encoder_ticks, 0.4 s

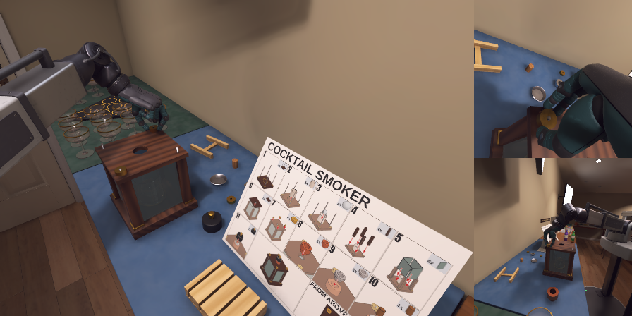R joints -28 97 128 -35 -86 72, 671 214 1081, 0 0 -100, 70 -71 0, 24, tips 16 27 122, 24 67 123, 6 66 122, -8 28 64, -18 31 56. Torso joints 706. Base. Camera 251 -439 1457, 65 52 -56, 61 -79 -2
1733,3153,128,1649,1071,2868,24,16,27,122,24,67,123,6,66,122,-8,28,64,-18,31,56,706,0,0,2048

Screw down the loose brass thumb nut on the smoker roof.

1818,3159,73,1930,1340,2241,33,15,23,122,24,72,123,6,70,122,-8,29,69,-17,30,62,706,0,0,2048
